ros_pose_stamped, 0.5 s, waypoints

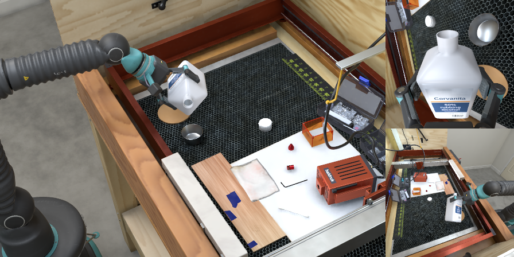R 588 -136 885, 63 -27 -72, -74 6 -67, 83. Camera 135 -1311 1984, 26 67 -70, 89 -45 -10
pose: {position: {x: 0.5877, y: -0.1361, z: 0.8854}, orientation: {x: -0.599, y: 0.709, z: -0.333, w: 0.166}}
gripper: {position: 0.0831}

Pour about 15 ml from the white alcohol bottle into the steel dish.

pose: {position: {x: 0.5871, y: -0.1347, z: 0.8880}, orientation: {x: -0.597, y: 0.710, z: -0.332, w: 0.169}}
gripper: {position: 0.0730}
